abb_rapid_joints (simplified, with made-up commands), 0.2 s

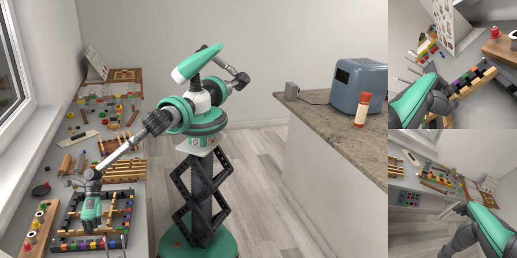R joints 108 106 -65 123 -77 88 -169, 319 -398 332, 1 1 -100, 99 17 1, 96, tips 15 -12 123, 21 106 124, 4 106 125, -13 107 122, -28 104 102. L joints 51 125 -95 85 74 -54 103, 15 806 56, -1 2 -100, 57 -82 -2, 0, tips 16 -35 124, 16 -57 126, 7 -45 63, -10 -43 56, -22 -42 51. Torso joints 342. Base. Camera -825 1366 962, 47 -76 -44, -85 -53 -1
T_ROB_R: MoveAbsJ [108.1,106.1,-65.2,123.4,-76.9,88.4,-169.2], v10, fine, tool0;
T_ROB_R: g_MoveTo 96.0;
T_ROB_R: Set_thumb [15.0,-12.0,123.1];
T_ROB_R: Set_index [21.1,105.7,124.2];
T_ROB_R: Set_middle [4.0,106.3,125.3];
T_ROB_R: Set_ring [-12.5,106.7,121.6];
T_ROB_R: Set_little [-28.1,104.4,102.2];
T_ROB_L: MoveAbsJ [51.2,125.3,-95.3,85.4,73.8,-53.9,102.5], v10, fine, tool0;
T_ROB_L: g_MoveTo 0.4;
T_ROB_L: Set_thumb [15.6,-35.5,124.3];
T_ROB_L: Set_index [16.1,-56.8,126.1];
T_ROB_L: Set_middle [6.7,-45.0,62.9];
T_ROB_L: Set_ring [-10.4,-42.9,55.8];
T_ROB_L: Set_little [-21.9,-41.9,51.0];
Set_torso [341.9];
Set_base [0.0,0.0,0.0];

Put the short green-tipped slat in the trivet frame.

T_ROB_L: MoveAbsJ [51.2,124.9,-95.7,85.2,73.7,-53.7,102.9], v20, fine, tool0;
T_ROB_L: g_MoveTo 0.0;
T_ROB_L: Set_thumb [16.5,-45.3,121.4];
T_ROB_L: Set_index [17.7,-46.4,122.5];
T_ROB_L: Set_middle [6.6,-45.1,63.0];
T_ROB_L: Set_ring [-10.6,-43.2,55.4];
T_ROB_L: Set_little [-21.3,-41.5,51.9];
Set_base [0.0,-0.1,0.0];
